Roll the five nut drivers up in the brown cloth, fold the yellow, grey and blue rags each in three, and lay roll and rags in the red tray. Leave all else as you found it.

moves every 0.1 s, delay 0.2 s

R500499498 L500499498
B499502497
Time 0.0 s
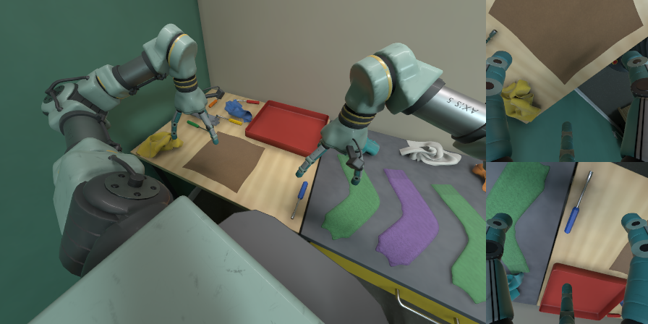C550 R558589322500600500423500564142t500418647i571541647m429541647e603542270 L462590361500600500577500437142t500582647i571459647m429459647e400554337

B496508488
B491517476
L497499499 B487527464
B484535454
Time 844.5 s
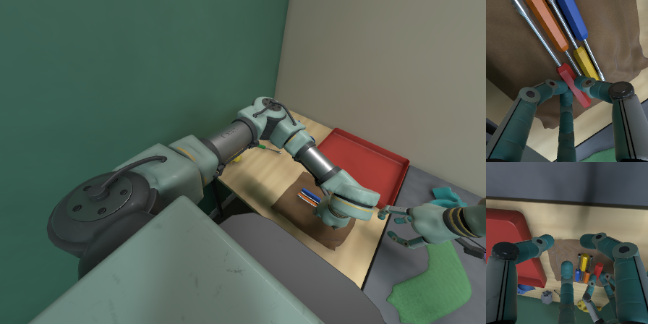C550 R614625292491595530405500470040t500472646i524514647m476514647e636565206 L572638302519596522564471571007t500520646i505495646m494495646e514566340

L499506500
hold
hold
hold
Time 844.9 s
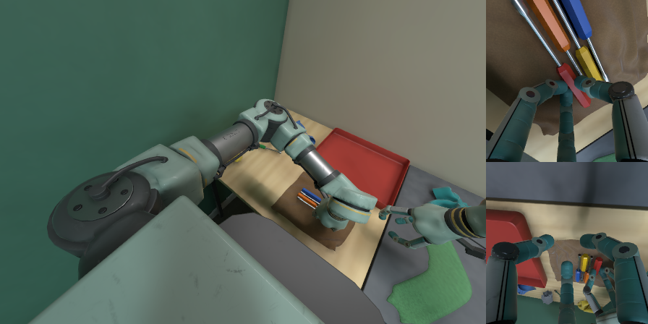C550 R614625291491595530405500470040t500472646i524514647m476514647e636565205 L572641302519596522564471571007t500520646i505495646m494495646e515567340

R498499500
R497499501 L498499500
R496499501
R497499501
L498498500
hold
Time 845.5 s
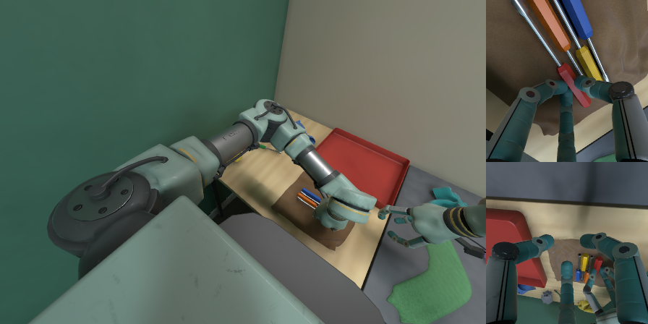C550 R614625292491595530405500470040t500472646i524514647m476514647e636565206 L572641302519596522564471571007t500520646i505495646m494495646e515567340

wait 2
L498501501
L498502502
L499503503
L500502503
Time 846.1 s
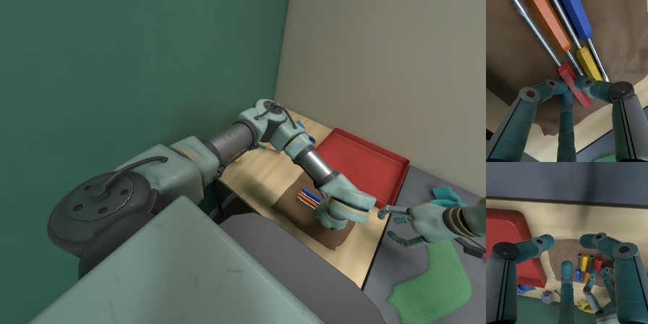C550 R614625292491595530405500470040t500472646i524514647m476514647e636565206 L572641302519596522564471571007t500520646i505495646m494495646e515567340

L501502503
L501501503
hold
hold
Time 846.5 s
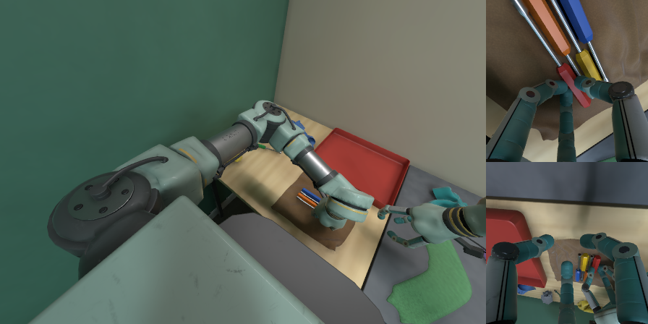C550 R614625292491595530405500470040t500472646i524514647m476514647e636565206 L573643303519596522565471571007t500520646i505495646m494495646e514568340

hold
Li485511489
Lt500491497i491507493m509507493
Lt500497499i503500498m497500498
Lt500501501i512495500m489495500
Li513495501m488495501
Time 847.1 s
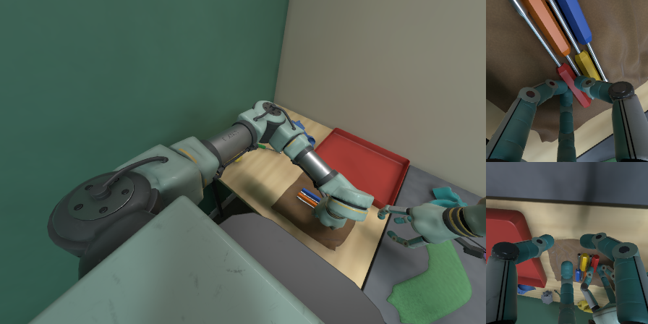C550 R614625292491595530405500470040t500472646i524514647m476514647e636565206 L573643304519596522564471571007t500520646i505495646m494495646e514568340

Lt500501501i513496501m488496501
L499499500i506498501m494498501
Li502499500m498499500
Lm501500500
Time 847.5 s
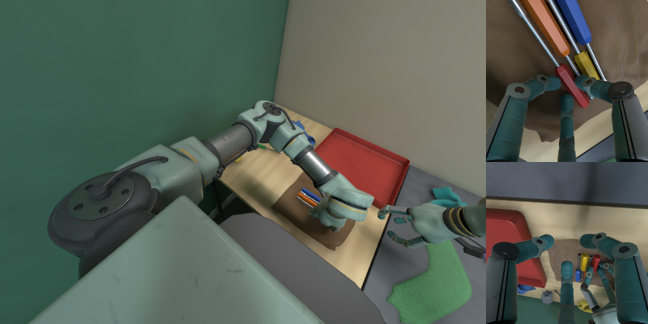C550 R614625292491595530405500470040t500472646i524514647m476514647e636565206 L573643304519596522564471571024t500521647i517490647m483490646e514568340

Li499500500
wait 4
L498494499t500504500i503498500m496498500
L497489498
L495484498i503498500m497498500
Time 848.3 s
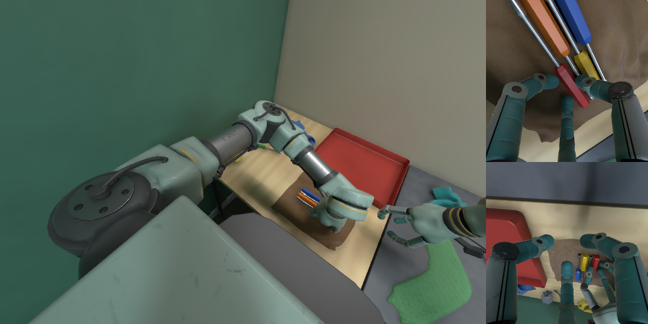C550 R614625292491595530405500470040t500472646i524514647m476514647e636565206 L573643304519596522564471571026t500521647i518489647m482490646e514568340

L494483500
L491483506500499500500
L488485514
L482489524500498500500
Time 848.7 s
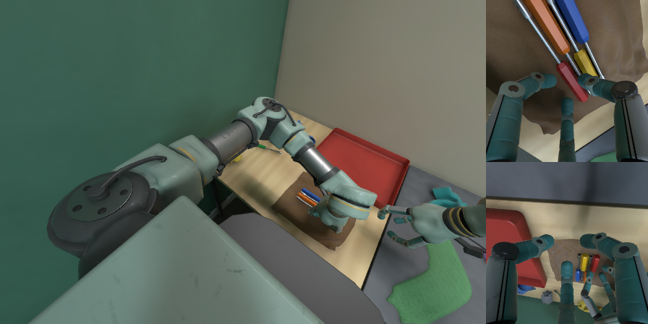C550 R614625292491595530405500470040t500472646i524514647m476514647e636565206 L572639303519596522565471571034t500525647i521488647m478488646e514565341

L478492533500497500500
L474492541500496500500
L472492546500496500500
L471492548500496500500
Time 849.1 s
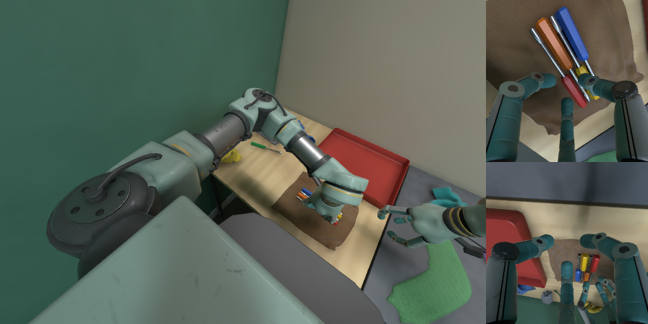C550 R614625292491595530405500470040t500472646i524514647m476514647e636565206 L567634311519596522563471572034t500525647i521487647m478488646e507562346

L470492548500496500500
L470491548500496500500
L470491548500496500500
L471492548500496500500
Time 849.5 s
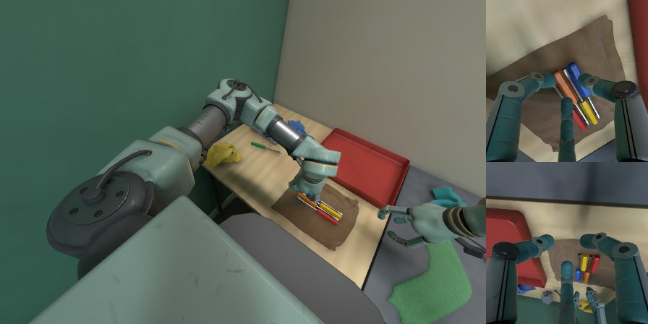C551 R614625292491595530405500470040t500472646i524514647m476514647e636565206 L557632328518596523559471575034t500525647i521487647m478488646e490559353

L471494547501496500500
L472496544501496500500
L473498542501496500500
L474499541500496500500
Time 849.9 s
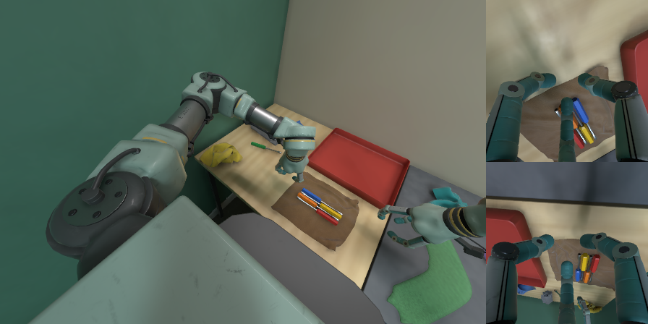C551 R614625292491595530405500470040t500472646i524514647m476514647e636565206 L546630345517596524555471578034t500525647i521487647m478488646e473557357

L474500541500496500500e469496501
Re500497503 L474501540500496500500
L473501540500496500500
L473500541500496500500
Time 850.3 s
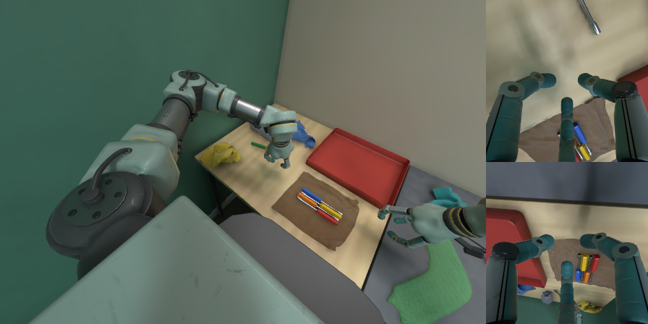C551 R614625292491595530405500470040t500472646i524514647m476514647e636565206 L537630360515596525551471581034t500525647i521487647m478488646e460556358

L473501541500496500500
L475501539501496500500
L477501536501496500500
L480502531501497500500
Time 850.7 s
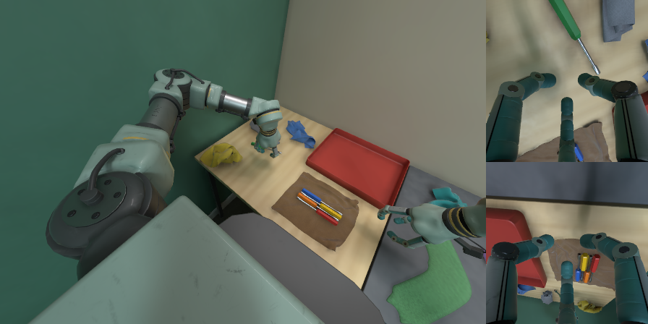C551 R614626292491595530405500470040t500472646i524514647m476514647e636564206 L527631375514596525547471583034t500525647i521487647m478488646e451555357

L485503524500498500500
L491506517500498500500
L496509510
L499511506
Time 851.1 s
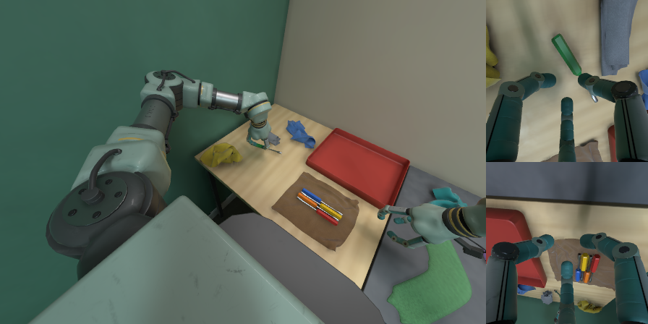C551 R614626292491595530405500470040t500472646i524514647m476514647e636564206 L520632387513596526544471585034t500525647i521487647m478488646e446556357

L501510503
hold
L500502499
hold
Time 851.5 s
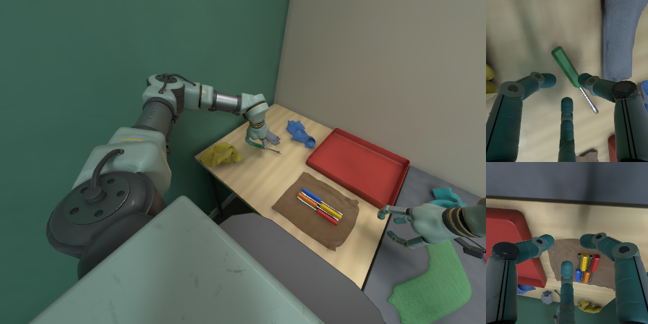C551 R614626292491595530405500470040t500472646i524514647m476514647e636564206 L519636391513596526543471586034t500525647i521487647m478488646e447558357

hold
hold
hold
hold
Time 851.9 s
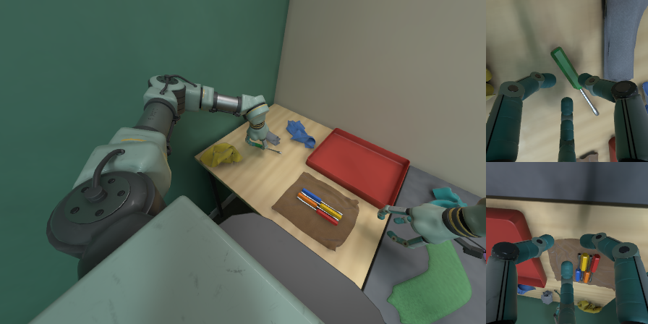C551 R614626292491595530405500470040t500472646i524514647m476514647e636564206 L519637391513596526543471586034t500525647i521487647m478488646e447559357

L500498499
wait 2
L501502500
L501507501500499500500
L502511502
L502512504
L502511503501499500500
L501510503
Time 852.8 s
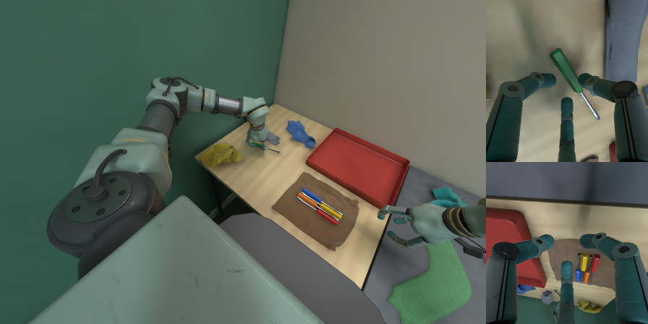C551 R614626292491595530405500470040t500472646i524514647m476514647e636564206 L520640392512596526542471586034t500525647i521487647m478488646e448560357

L501506501
L500502500500499500500
hold
hold
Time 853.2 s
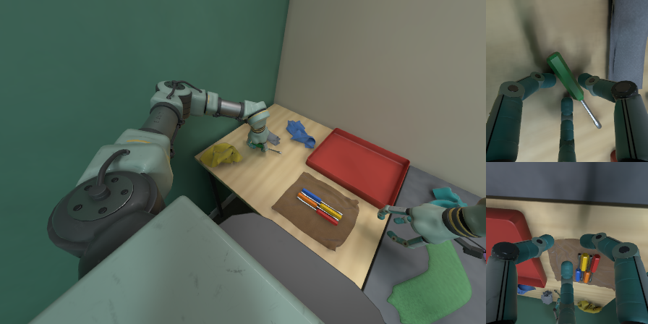C551 R614626292491595530405500470040t500472646i524514647m476514647e636564206 L521643393512596527541471586034t500525647i521487647m478488646e450562357

hold
Lt500494500i496502500m503502500
Li495503500m504502500
Lt500494499m504502500
Lt500494500i495503500m504502500
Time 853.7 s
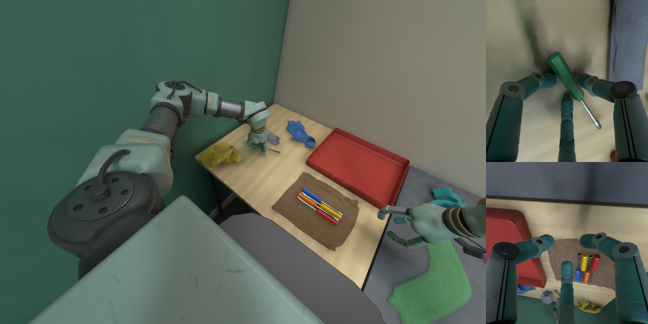C551 R614626292491595530405500470040t500472646i524514647m476514647e636564206 L521643393512596527541471587030t500522647i520488647m480488647e450562357

Lt500499500i495503500m504502500
Li495503500m504503500
Lt500500499i494504499m505503500
Li494504499m505503500
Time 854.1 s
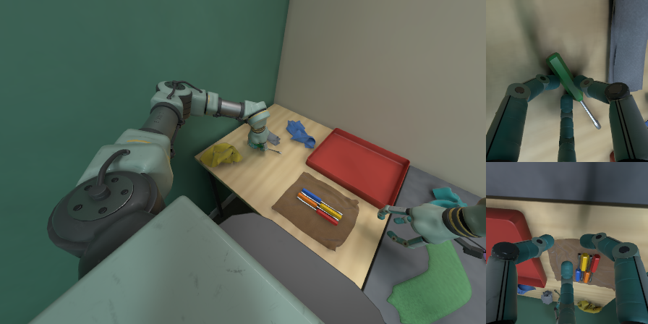C551 R614626292491595530405500470040t500472646i524514647m476514647e636564206 L521643393512596527541471587022t500519648i516490648m484490647e450562357

Li494504499m505503500
Li495504499m505504499
Li495504499m506504499
Li495504499m506504499
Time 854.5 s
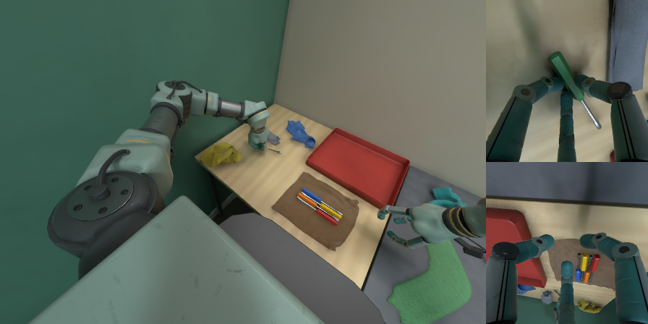C551 R614626292491595530405500470040t500472646i524514647m476514647e636564206 L521643393512596527541471587016t500521647i510493647m488492647e450562357

Li495504499
Li495504499m505504499
Lt500493497i493505496m506504496
Lt500488495i488508491m512508492
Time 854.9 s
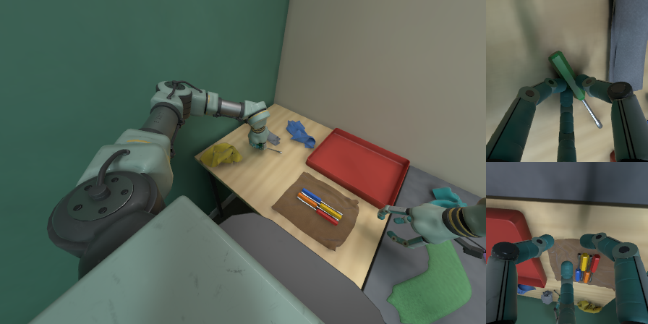C551 R614626292491595530405500470040t500472646i524514647m476514647e636564206 L521643393512596527541471587010t500521648i507495648m492495647e450562357

Lt500484493i483510487m516510488
hold
hold
hold
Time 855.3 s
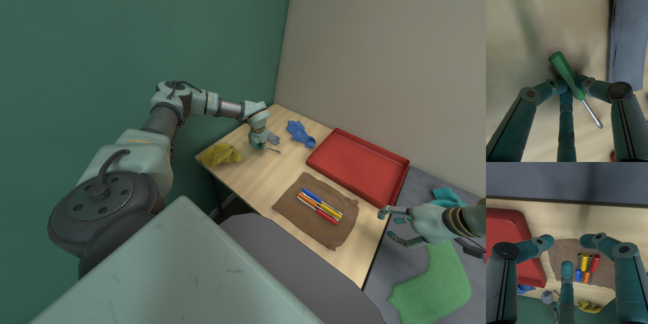C551 R614626292491595530405500470040t500472646i524514647m476514647e636564206 L521643393512596527541471587007t500520647i505495647m494495647e450562357

hold
hold
L499494499
L499489498
L499483497
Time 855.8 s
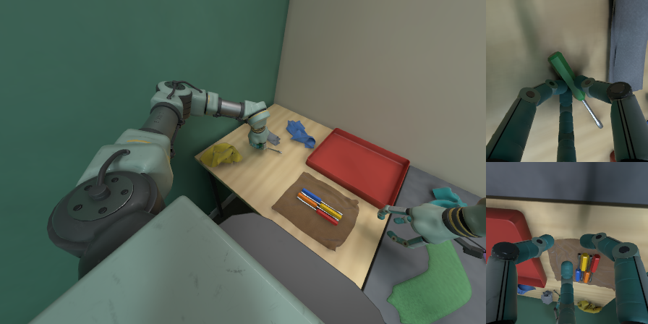C551 R614626292491595530405500470040t500472646i524514647m476514647e636564206 L521643393512596527541471587007t500519647i505495647m494495647e450562357

L499481495500501499500
L501482490
L505486484500502500500
L513489474500504500500
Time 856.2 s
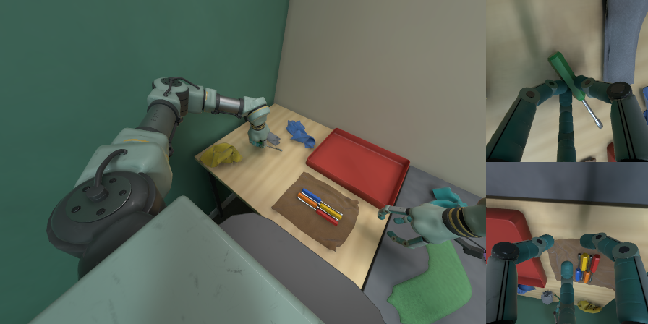C551 R614626292491595530405500470040t500472646i524514647m476514647e636564206 L520638392512596527541471586007t500519647i505495647m494495647e449560357

L519492466500506500500
L524494458500507500500
L526495453500508500500
L527494451500508500500
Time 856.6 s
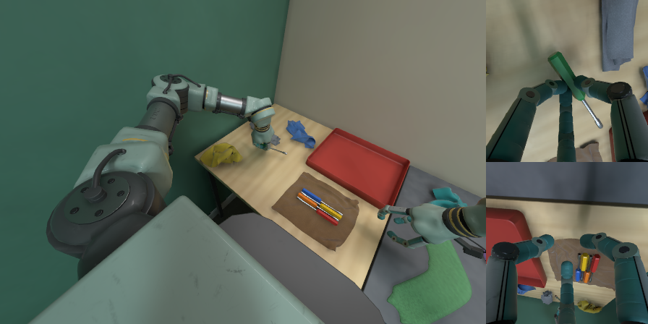C551 R614626292491595530405500470040t500472646i524514647m476514647e636564206 L525635383514596526546471584007t500519647i505495647m494495647e449558357

L527494450500508500500e528497502
L527494450500508500500e532498501
L527494450500509500500e534498500
L528494450499509500500e536500499
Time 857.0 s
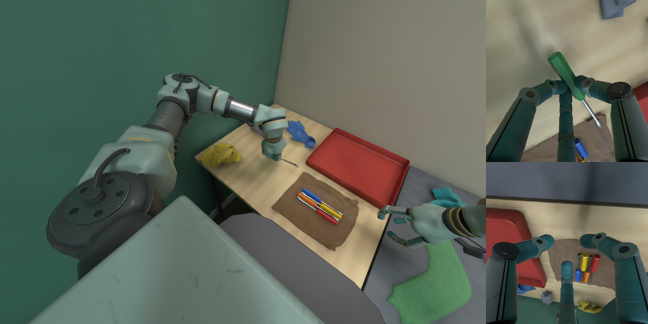C551 R614626292491595530405500470040t500472646i524514647m476514647e636564206 L535633365516596525554470579007t500519647i505495647m494495647e457558358

L527494450499509500500e537500498
L527495451499508500500e540501496
L526494452500508500500e539501495
L524495457500507499500e538502493
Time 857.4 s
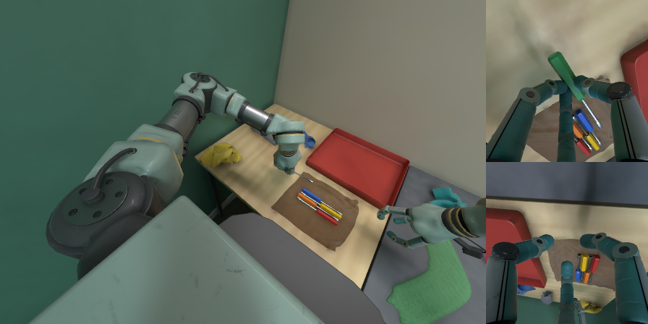C551 R614626292491595530405500470040t500472646i524514647m476514647e636564206 L546632348519596522562471573007t500519647i505495647m494495647e469557358

L521497463500505499500e535503492
L519499469e531504492
L519502472e531505491
L519503474
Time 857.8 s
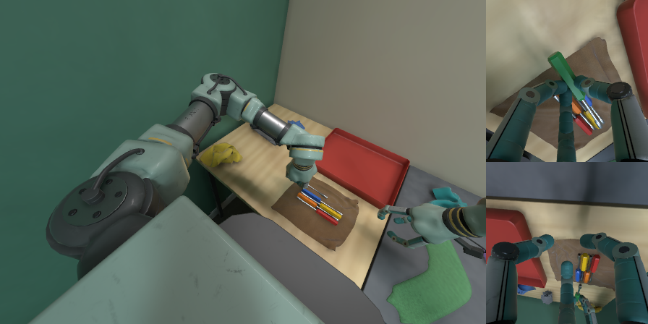C550 R614626292491595530405500470040t500472646i524514647m476514647e636564206 L554630333521596521567470568007t500519647i505495647m494495647e482557356

L518504475
L516504478
L513504482
L508506488
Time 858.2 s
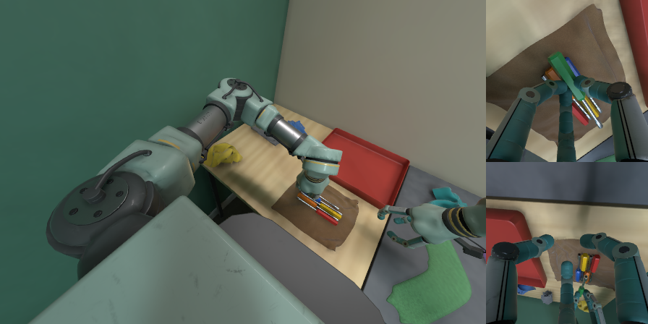C551 R614626292491595530405500470040t500472646i524514647m476514647e636564206 L562632324521596521567471568007t500519647i505495647m494495647e493559352

L504507493
L501509497
L499509499
hold
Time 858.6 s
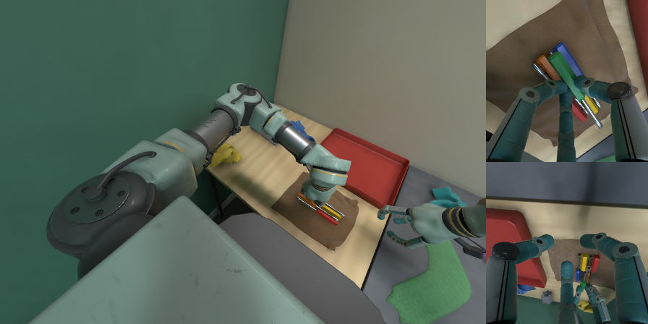C550 R614626292491595530405500470040t500472646i524514647m476514647e636564206 L565635320521596521567471568007t500519647i505495647m494495647e499561350

hold
L499499500
hold
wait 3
L498499500
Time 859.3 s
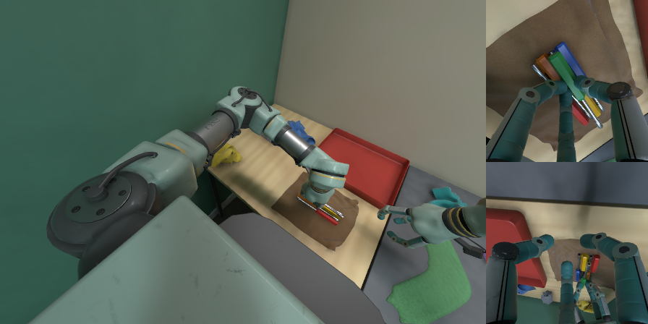C550 R614626292491595530405500470040t500472646i524514647m476514647e636564206 L565637320521596521567471568007t500519647i505495647m494495647e499563350

hold
hold
L498501500
L499503501
L499504501
L499504501
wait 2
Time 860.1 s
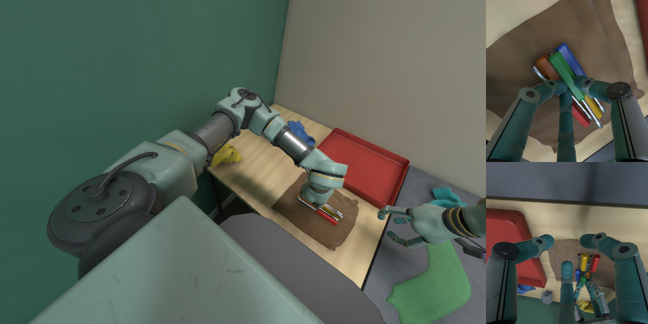C550 R614626292491595530405500470040t500472646i524514647m476514647e636564206 L565638320521596521567471568007t500519647i505495647m494495647e499564350

hold
L499499500i485511489
Lt500490495i492507492m509507492
Lt500496498i503501497m497500497
Lt500501500i511496500m489496500
Li512496501m488496501
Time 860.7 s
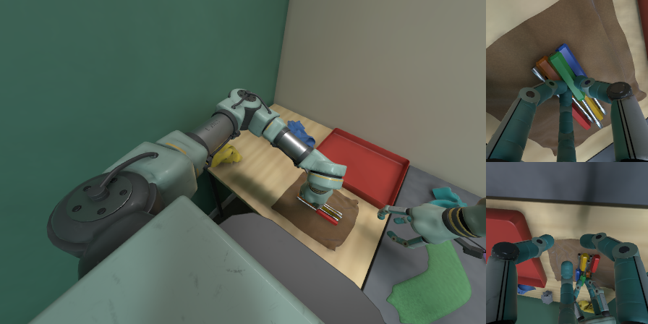C550 R614626292491595530405500470040t500472646i524514647m476514647e636564206 L565639320521596521567471568007t500519646i505494647m494494647e499565349

Lt500502501i512496502m488497502
Li507498501m494498501
Lt500501500m499499500
L498499500m501500500
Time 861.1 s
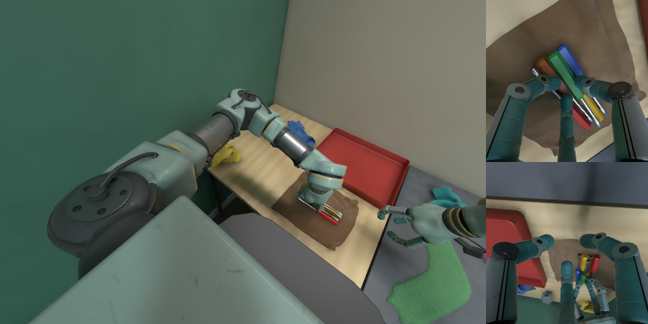C550 R614626292491595530405500470040t500472646i524514647m476514647e636564206 L565639320521596521567471568023t500520646i516491646m483490646e499565349

hold
hold
Li500499500
hold
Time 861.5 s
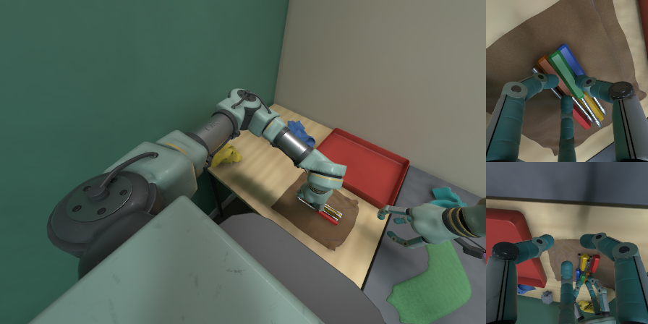C550 R614626292491595530405500470040t500472646i524514647m476514647e636564206 L565639320521596521567471568026t500521647i519490647m482489647e499565350

hold
R497499503498503500500 L498494499t500507500i507495500m494496500
R496499507497506501500 L497489498i508495500
R494499512495509501500 L497484499
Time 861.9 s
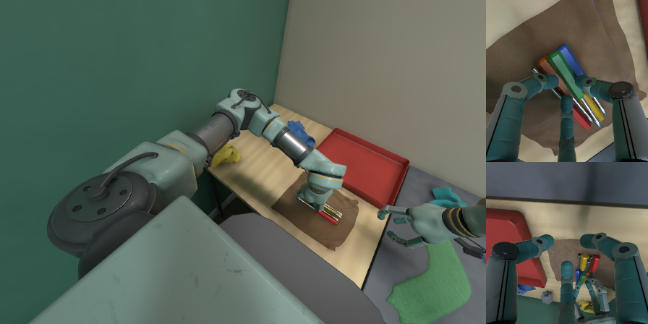C550 R614626292491595530405500470040t500472646i524514647m476514647e636564206 L565639320521596521567471568026t500521647i519489646m482490647e499565350

R494499514494510501500 L497483501500498500500i502499500m497499500
R493500516493511501500 L497484507499495501500
R493502516493511500500 L498486513498490502500i499501500
R493503517494511500500 L499490522496486502500i499501500
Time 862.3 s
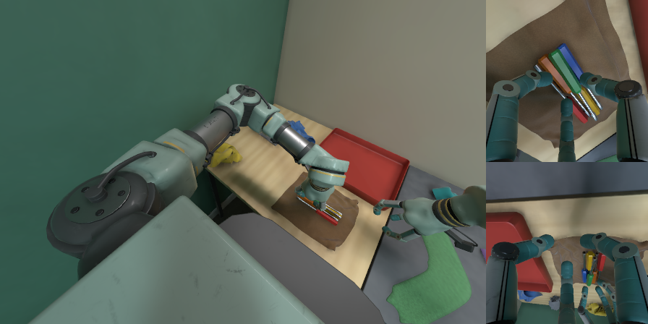C550 R612626296492597525402497481040t500472646i524514647m476514647e635564212 L564634320521596521567470569041t500528647i526485647m476486647e498562350

R493503517494510499500 L500493528495482503500
R494503518494510500500 L500494532495480503500
R494504518493510499500 L501495532495480503500
R494504518493510499500 L501495532496480502500
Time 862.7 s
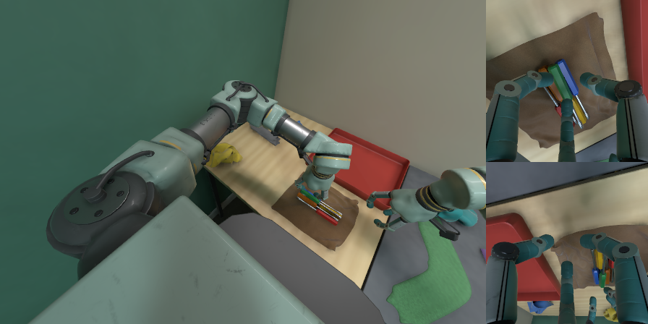C550 R611628302495598517400496494040t500472646i524514647m476514647e633564222 L564631328514597519554476581040t500528647i524486646m476486647e496560351

R494504517494510499500 L501495531496480503500
R494504516495509500500 L501496528496481503500
R494505513495508500500 L503498524495483502500
R495506512496507499500 L504503520494483501500
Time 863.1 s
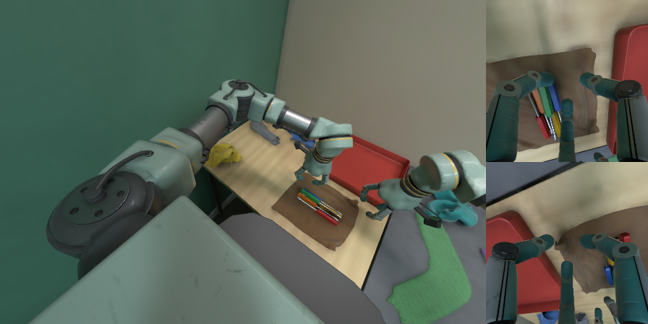C551 R609630308497599510400497507040t500472646i524514647m476514647e629564233 L564630339506599516533483593040t500528647i524486646m476486647e495559352

R495508511496506499500 L506508517493483501500
R496509511496506499500 L507512515493482501500
R496510510496506499500 L508513513493482500500
R497508508497505499500 L507511511494484500500
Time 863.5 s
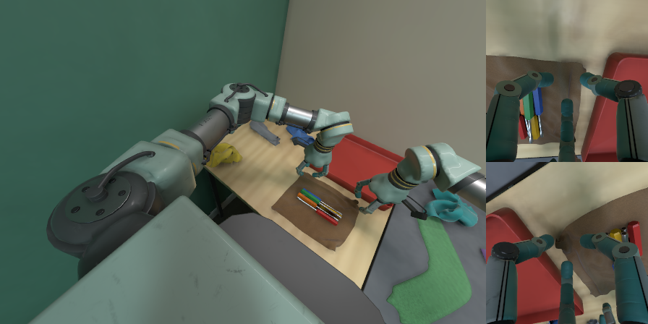C551 R607632313499600504401498516040t500472646i524514647m476514647e625564241 L566632347501600509512491599040t500528647i524486646m476486647e496561351

R497506506497504499500 L505508509495487500500
R498503503 L503504505
hold
R499499500 L500499499
